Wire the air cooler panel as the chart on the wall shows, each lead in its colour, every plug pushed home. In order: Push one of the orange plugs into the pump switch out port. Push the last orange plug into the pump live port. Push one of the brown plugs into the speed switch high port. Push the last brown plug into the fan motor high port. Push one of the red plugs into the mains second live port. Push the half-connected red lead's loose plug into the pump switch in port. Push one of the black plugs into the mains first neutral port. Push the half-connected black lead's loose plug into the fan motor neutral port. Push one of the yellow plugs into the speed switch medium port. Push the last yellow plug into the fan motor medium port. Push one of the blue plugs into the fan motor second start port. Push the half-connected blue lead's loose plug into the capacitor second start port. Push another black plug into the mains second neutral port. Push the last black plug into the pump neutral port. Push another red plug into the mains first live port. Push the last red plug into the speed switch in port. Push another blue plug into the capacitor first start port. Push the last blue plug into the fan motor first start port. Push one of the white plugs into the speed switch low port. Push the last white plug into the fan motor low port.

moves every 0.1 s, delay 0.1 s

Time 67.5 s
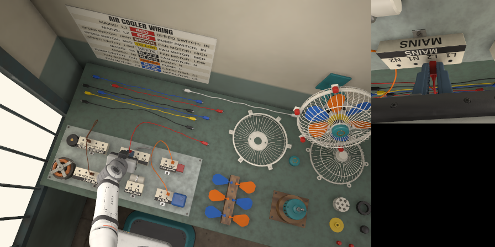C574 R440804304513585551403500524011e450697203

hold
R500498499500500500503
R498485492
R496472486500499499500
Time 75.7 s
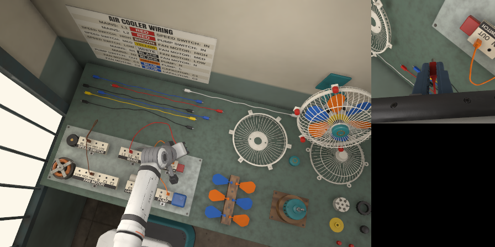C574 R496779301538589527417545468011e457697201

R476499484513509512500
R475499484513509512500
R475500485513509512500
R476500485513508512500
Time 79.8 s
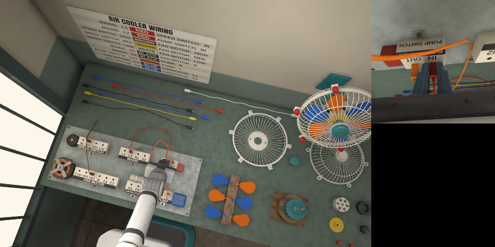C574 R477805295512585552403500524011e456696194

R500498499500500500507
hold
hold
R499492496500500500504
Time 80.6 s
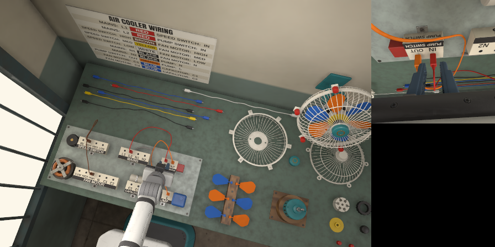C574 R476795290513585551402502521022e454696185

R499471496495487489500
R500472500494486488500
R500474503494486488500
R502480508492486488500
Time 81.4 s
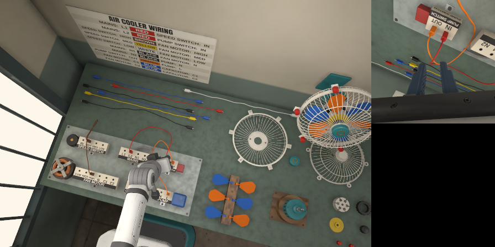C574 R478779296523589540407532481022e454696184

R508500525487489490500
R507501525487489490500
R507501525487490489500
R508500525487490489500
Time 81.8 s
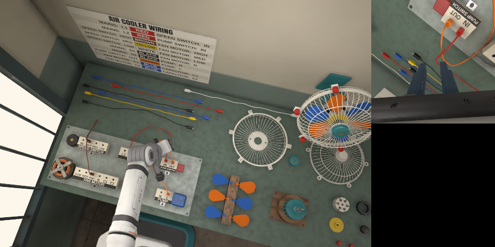C574 R481779305530591529416539463022e455697200

R508500526487490489500
R508501526487490489500
R508500526487491489500
R509501527487491489500
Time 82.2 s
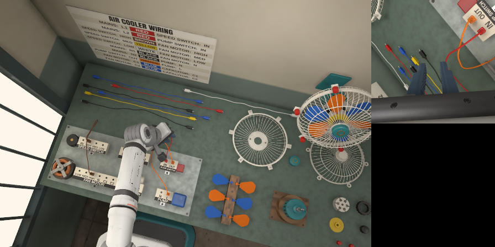C574 R484779317542589516431543442022e456700216

R509503528486491489500
R508506526486492489500
R507510524485493489500
R506514521484494490500
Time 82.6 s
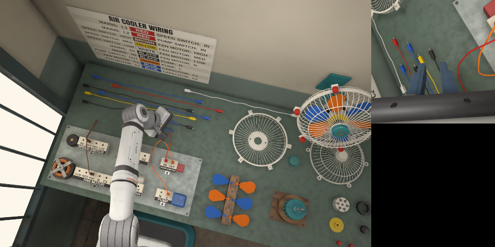C574 R487781328555584504445540426022e455707233

R505518518484494490500
R505520515484495491500
R505521513483495491500
R505522511483496491500
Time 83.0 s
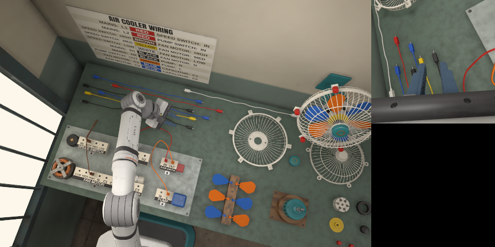C574 R489788335566575491456528415022e453717249

R505524509482496491500
R505523506482497491500
R506524504482498492500
R506524501485499493500
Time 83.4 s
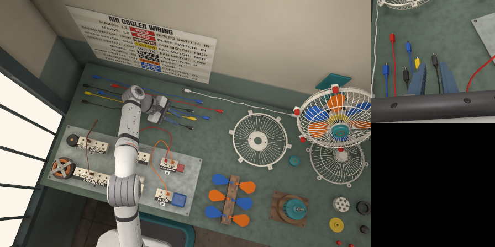C574 R491797338575562476463510408022e451730263

R506523499489499495500
R505518499494499497500
R503509499
R501502499
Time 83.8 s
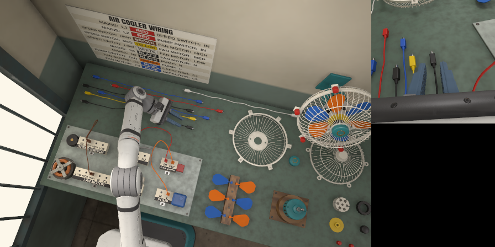C574 R494806339579553470464500407022e451740270

hold
hold
R509503497500497500500
R518506494500495500500
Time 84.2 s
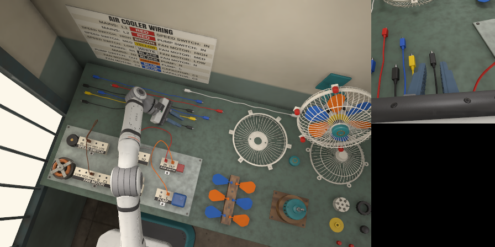C574 R494806338579553470465500407022e451740270

R521507492500494500500
R517509494500494500500
R512509495
R508510496
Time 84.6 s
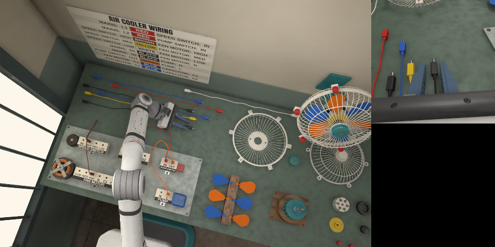C574 R501809336582553477472500404022e454736267

R504509498
R501508500
hold
hold
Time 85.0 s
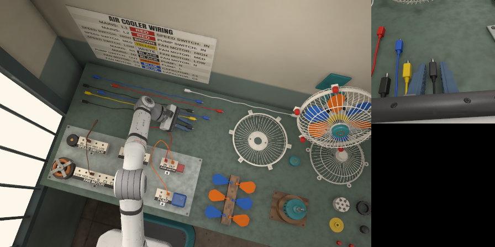C574 R503812335582553477473500404022e455736268

R500501500500499500478
hold
hold
R500501501
hold
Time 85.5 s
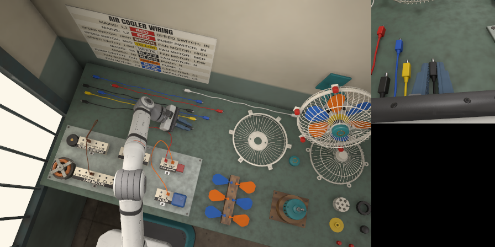C574 R503812335582553477473500404011e455736268

hold
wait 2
R500487501502501501500
R500474501504501501500
R500467500510503502500
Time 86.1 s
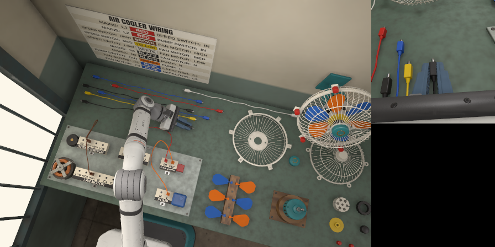C574 R503811335582553477473500404011e455736267

R499472499515504502500
R497475498518505503500
R495475496519505503500
R492474494519505504500
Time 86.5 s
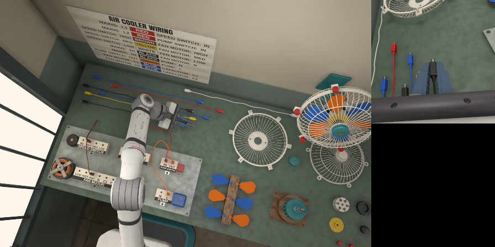C574 R502800335579559484468517407011e455727260

R491476493519505505500
R489476493518505505500
R489477493518505505500
R487478492518505506500
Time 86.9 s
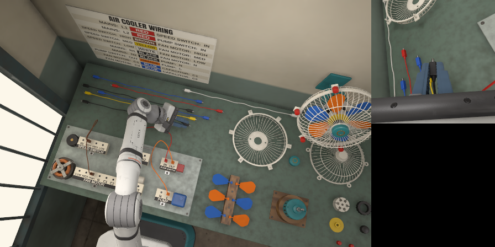C574 R498789332573568497459540418011e455717249

R485479490518505506500
R481482487518505507500
R478486485517505508500
R476491483516506509500
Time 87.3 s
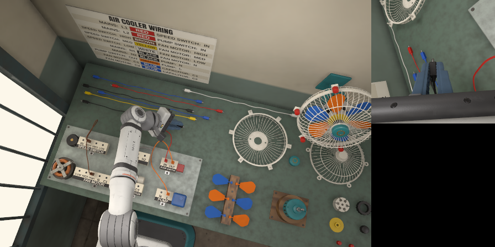C574 R492781328567574510449555434011e454709236

R474495482516506510500
R472498482516506510500
R472499481515506511500
R472500481514507512500
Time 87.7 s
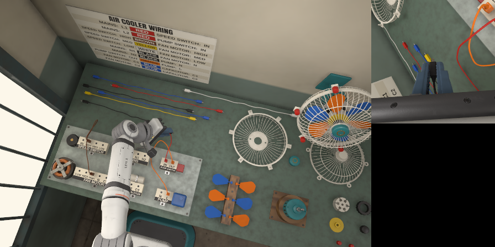C574 R481779320558578522437560452011e453702222

R472500481514507512500
R472499481514507512500
R473499482513506513500
R474500483513507514500
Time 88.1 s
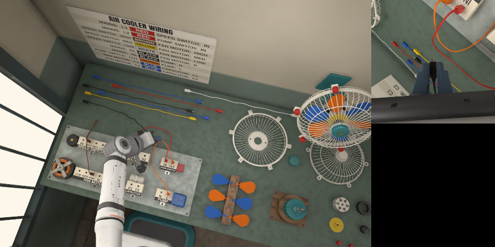C574 R470779312547582533423556470011e452698208

R474500483512507514500
R473500482512507514500
R473499482512507514500
R473499482511507515500
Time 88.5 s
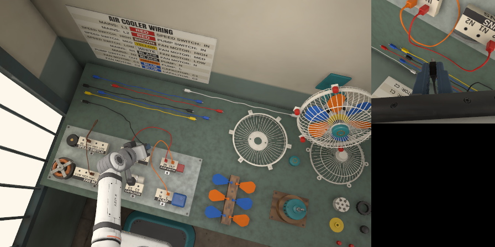C574 R459779305534583544411543487011e453696196

R474500482510507516500
R474501483509507516500
R475504484508507516500
R483513490505509515500
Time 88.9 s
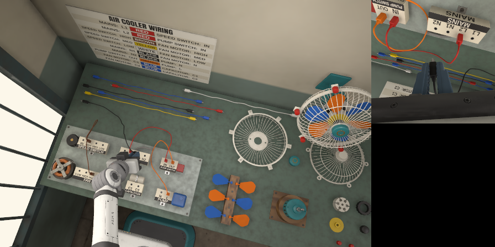C574 R450779299523583551404526500011e455696184

R494523496502512514500
R500530501500514513500
R500531501500512512500
R500528501500507507500
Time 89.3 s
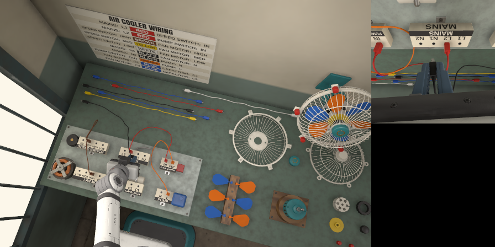C574 R446789296514584552402504519011e455696184

R500525500500503503500
R500516500
hold
hold
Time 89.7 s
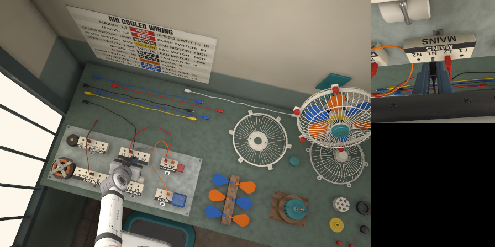C574 R446798296512585551403500524011e454696190

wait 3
R501506502
R502512504
R502513507
R502508508
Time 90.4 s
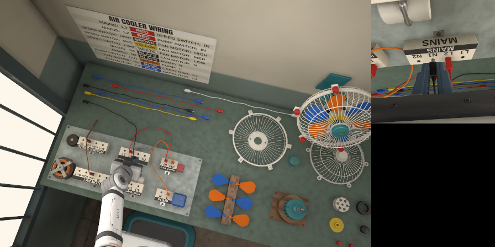C574 R446799296512585551403500523011e453696192

R503503511
R503501512
R503501509
R502502505
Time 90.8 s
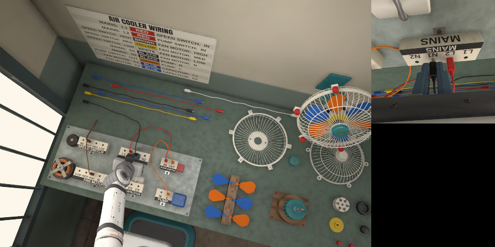C574 R447802301512585551403500523011e453696198

R501505502
R500509501
R500513500
R500515500
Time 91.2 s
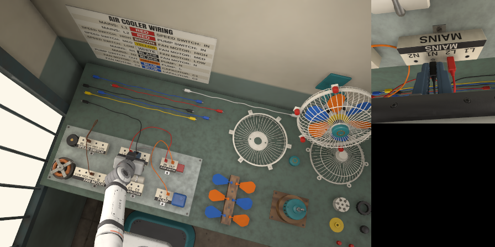C574 R448803302512585552403500523011e452697200

R500513500
R500511500499500500500
hold
hold
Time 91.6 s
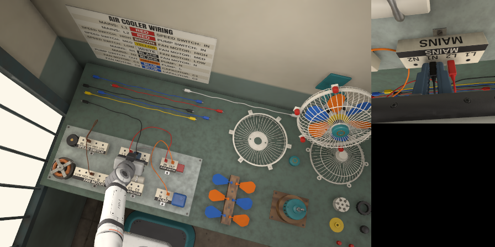C574 R447805302513584553403500523011e452697201

R500505500
R500501500
R500499500
R500498500
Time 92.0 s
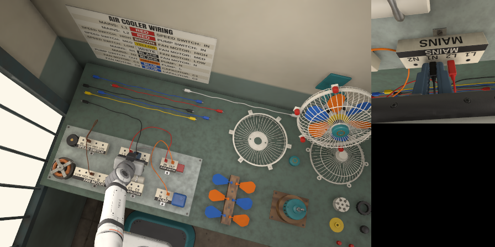C574 R447805302512584552403500523011e452697200

hold
hold
R500498499500500500510
R500498499500500500507
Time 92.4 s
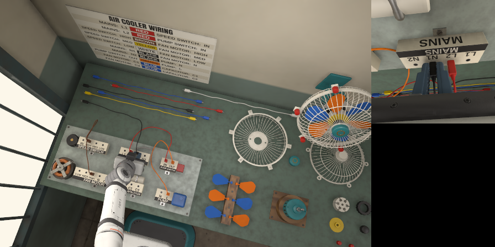C574 R447805302512585551403500523011e452697200

hold
hold
R500498499500500500504
R498485492
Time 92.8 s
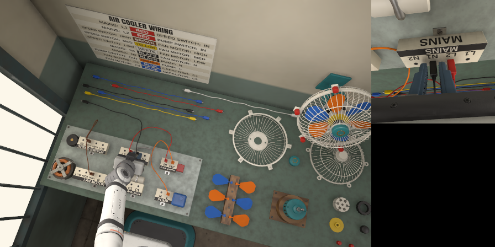C574 R447804302512585551403500523018e452697200

R496471485501501501500
R496462484502504504500
R497462489503509508500
R499464495504512511500
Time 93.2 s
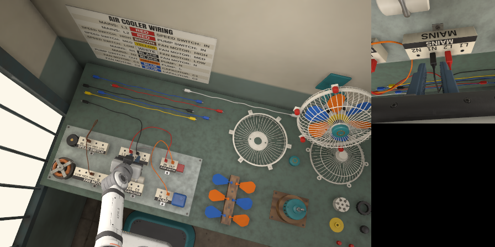C574 R446794297512584552403498525022e454696189

R499467500504514513500
R494475508502513515500
R487483518499513516500
R481492525497512516500
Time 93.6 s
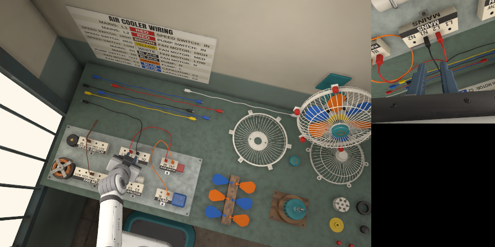C574 R445781297506584554412480542022e455696181

R477497530495511516500
R476500531495511516500
R476500531494511516500
R476500530494511516500
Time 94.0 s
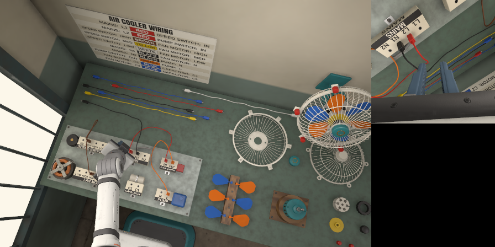C574 R436779308496587548426465557022e453696194

R476500530494510517500
R477500530495510517500
R477500530495510517500
R477500530494510517500
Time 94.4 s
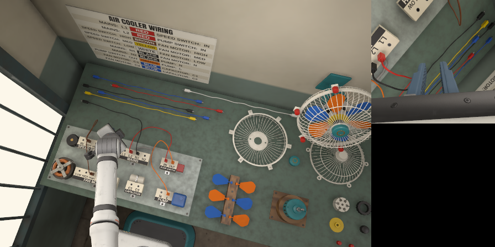C574 R427779320483589542445456571022e451698208

R476500530494509517500
R476500530494508517500
R476500530494508518500
R477500530494508518500
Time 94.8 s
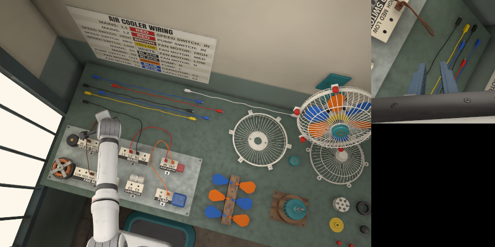C574 R418779331469587538464452580022e449702222

R477500530494508518500
R476501530493507518500
R477503530493506518500
R478508529492506518500
